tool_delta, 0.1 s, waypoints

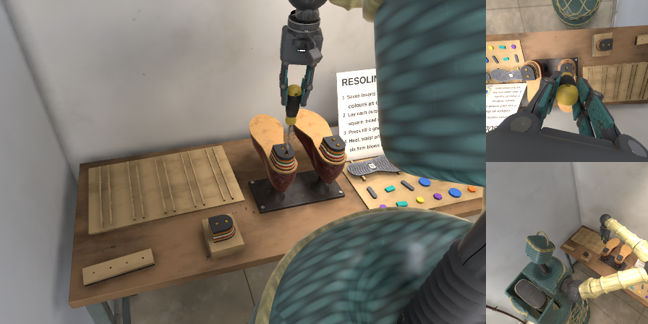R 132 428 707, 1 100 1, -100 1 7, 30. Base. Camera 822, 2 67 74, 100 -3 0

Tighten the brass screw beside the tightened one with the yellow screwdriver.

R500500502499501546470 B500500500
